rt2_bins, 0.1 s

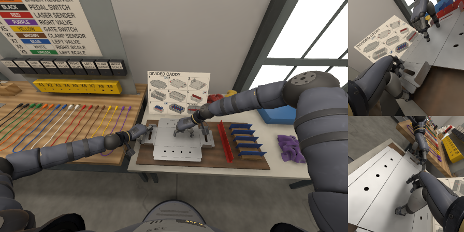R 505 -36 817, 1 1 -100, 1 100 1, 58, tips 16 -4 124, 15 93 126, 6 44 74, -10 40 66, -21 39 59. L 509 173 795, 31 -24 -92, -72 57 -39, 33, tips 15 -13 109, 15 -80 110, 6 -44 74, -10 -40 66, -21 -39 59. Base. Camera 125 2 1394, 68 2 -73, 3 -100 0

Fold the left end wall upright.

0 128 128 128 128 128 128 110 128 129 128 129 129 127 128 128 128 128 128 128 128 128 128 128 128 134 128 128 128 167 128 128 128 128 128 128 128 128 128 128 128 128 128 128 128 128 128 128
